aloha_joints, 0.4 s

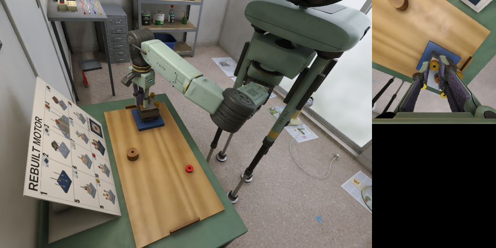R joints -15 105 78 102 73 98 -96, 601 -298 144, 0 0 -100, 10 -99 0, 19. Torso joints 571. Base. Camera 975 208 646, -58 -42 -69, -68 72 14
[-0.262, 1.830, 1.361, 1.788, 1.267, 1.715, -1.679, 0.16, 0.571, 0.000, 0.000, 0.000]

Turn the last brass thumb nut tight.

[-0.256, 1.798, 1.336, 1.789, 1.294, 1.740, -0.773, 0.11, 0.571, 0.000, 0.000, 0.000]
